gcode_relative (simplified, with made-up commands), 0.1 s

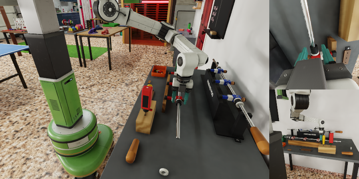R 754 -84 916, 0 0 -100, -100 0 0, 50. Base. Camera 693 -782 1366, -23 83 -50, 96 26 0

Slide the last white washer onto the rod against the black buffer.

G91 G1 X0.2 Y-16.2 Z4.6 A0.0 B0.0 C0.0 S50.4
